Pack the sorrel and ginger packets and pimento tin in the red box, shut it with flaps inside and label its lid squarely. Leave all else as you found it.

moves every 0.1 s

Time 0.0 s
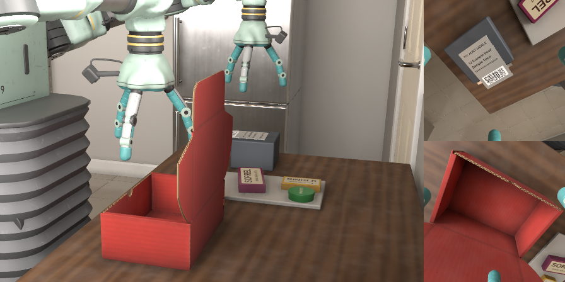C515 R475561482500600500530500595142t500418647i571541647m429541647e435501424 L528552594500600500470500405142t500582647i571459647m429459647e474502640

R499499499 L498498499
B495498495
B483494484
L497498499 B468490471
B459487463
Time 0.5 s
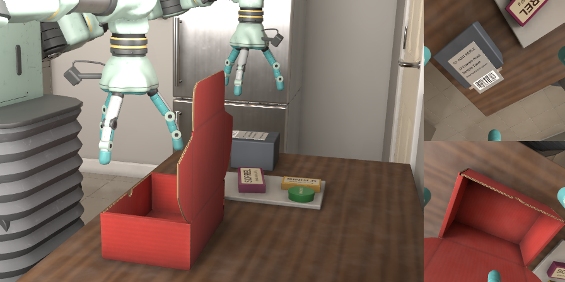C515 R465562477499600500535500594142t500418647i571541647m429541647e424501422 L523553586499600500465500406142t500582647i571459647m429459647e472501636

B461487464
L497497500 B472490475
B490495486
B509498485
B525498473
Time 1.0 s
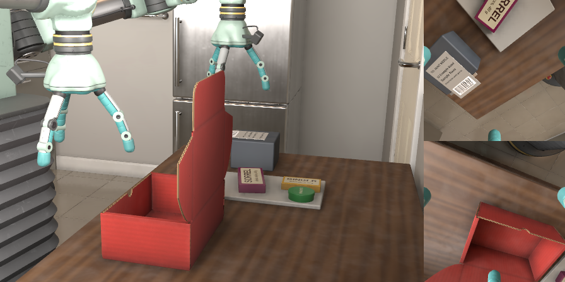C515 R450561469500600500543500590142t500418647i571541647m429541647e403501418 L517552573500600500457500410142t500582647i571459647m429459647e469502626

R504501499 B532496462
B531495462
B522495473
hold
hold
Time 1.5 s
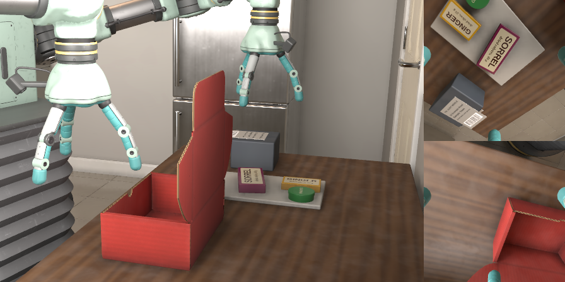C515 R453562453500600501551499586142t500418647i571541647m429541647e401501406 L529552550500600501449500414142t500582647i571459647m429459647e487501608

hold
hold
hold
hold
hold
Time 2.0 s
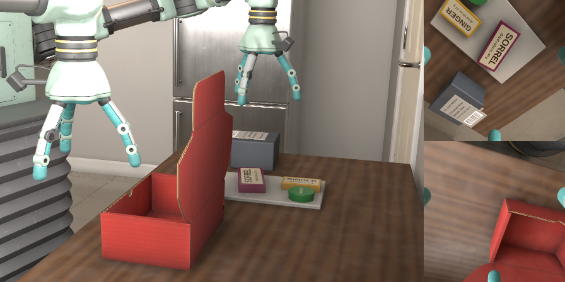C515 R453561455500600500550500586142t500418647i571541647m429541647e401501407 L529552552500600500450500414142t500582647i571459647m429459647e487502608

hold
hold
hold
hold
hold
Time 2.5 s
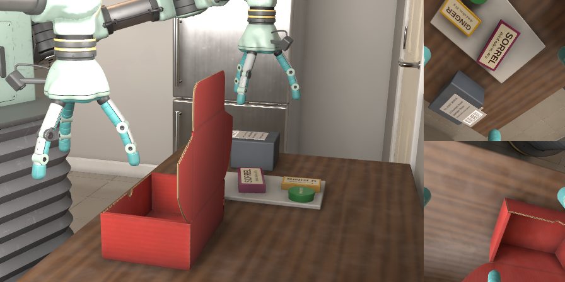C515 R453561455500600500550500586142t500418647i571541647m429541647e401501407 L529552553500600500450500414142t500582647i571459647m429459647e487502609

hold
hold
L496508500t500493500i494503500m506503500
L495519501t500488500i489506500m511506500
L493534501500501500500t500489500i490506500m510506500
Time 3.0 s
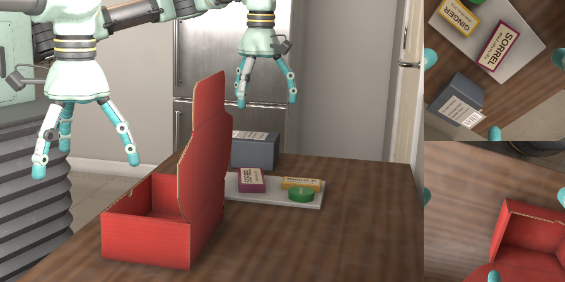C515 R453561455500600500551500586142t500418647i571541647m429541647e401501407 L528555552500600500449500414130t500573647i563463647m437463647e487503609

L492544500t500491500i491506500m509506500
L491551500t500494500i491506500m509506500
L490554500500501500500t500495500i491505500m509505500
L490554501t500495500i496502500m504502500
L490553501500502499500t500493500i497502500m503502500
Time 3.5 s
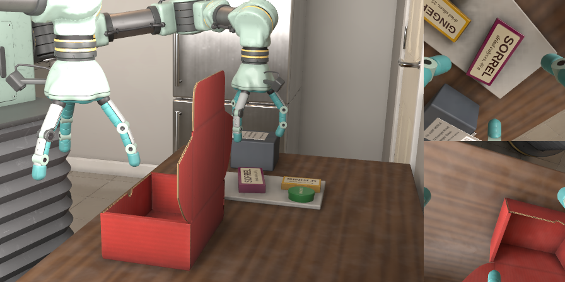C515 R453561455500600500551500586142t500418647i571541647m429541647e401501407 L526575553499600500448500414106t500563647i552470647m448470647e488512612

L491548501t500501500i495503500m505503500
L492540500t500493500i484509499m516509499
L494526500t500498500i499500500m501500500
L496514500t500491500i494503500m506503500
Lt500500499i508495500m492495500
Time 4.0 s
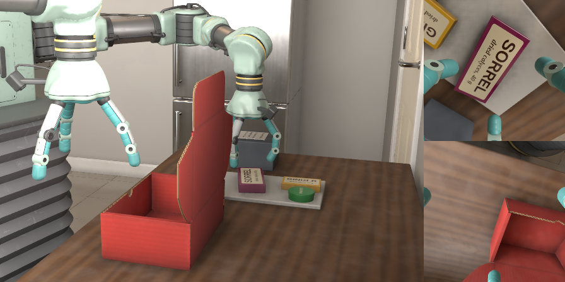C515 R453561455500600500551500586142t500418647i571541647m429541647e401501407 L524588553500600500447500415090t500556647i545474647m455474647e488519613

hold
Lt500503500
hold
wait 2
L498497500
L497496500
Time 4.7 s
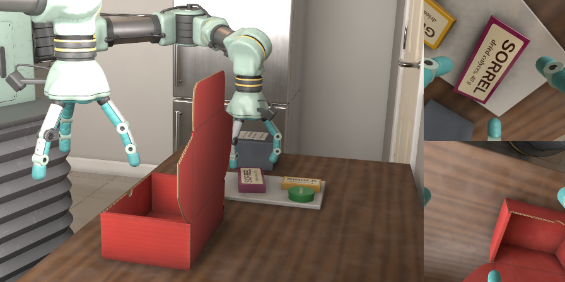C515 R453561455500600500551500586142t500418647i571541647m429541647e401501407 L523588553500600500447500415101t500558647i551471647m449471647e488520613

hold
hold
hold
hold
L499513499
L499527499
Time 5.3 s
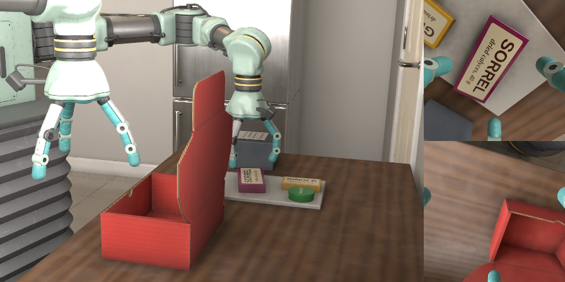C515 R453561455500600500551500586142t500418647i571541647m429541647e401501407 L523589553500600500447500415101t500558647i551471647m449471647e488520614

L498537499
L499536500
L498525500
L498514500
hold
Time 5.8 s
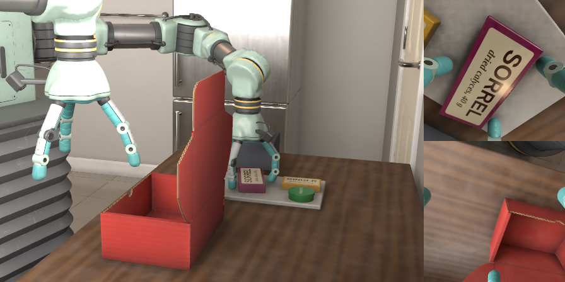C515 R453561455500600500550500586142t500418647i571541647m429541647e401501407 L523600553500600500447500415101t500558647i551471647m449471647e488525613

hold
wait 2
Lt500493500i496503500m504503500
hold
L499498500t500495500i496503500m504503500
Li496502500m504502500
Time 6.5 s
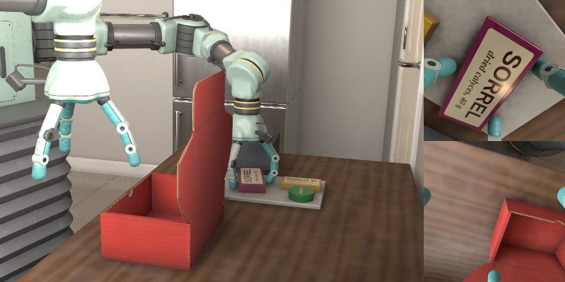C515 R453561455500600500551500586142t500418647i571541647m429541647e401501407 L523600553500600500447500415090t500552647i547473647m453473647e488525613

Li495502500m504502500
Lt500504500i495502500m504502500
Li496502500m504502500
Li496503500m504502500
Li496503500m504502500
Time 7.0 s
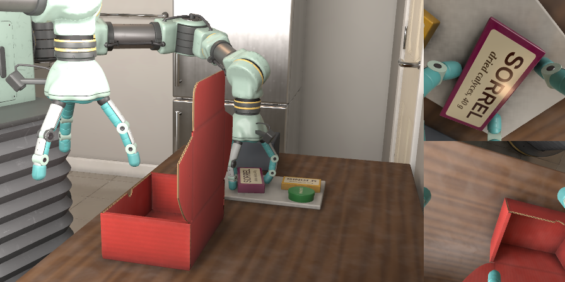C515 R453561455500600500551500586142t500418647i571541647m429541647e401501407 L523600553500600500447500415085t500556647i541476647m458476647e488525613

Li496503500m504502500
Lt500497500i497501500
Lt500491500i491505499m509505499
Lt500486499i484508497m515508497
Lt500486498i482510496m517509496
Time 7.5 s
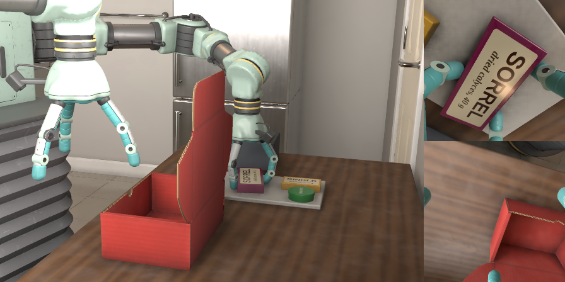C515 R453561455500600500551500586142t500418647i571541647m429541647e401501407 L523600553500600500447500415073t500548647i540478647m464482646e488525613

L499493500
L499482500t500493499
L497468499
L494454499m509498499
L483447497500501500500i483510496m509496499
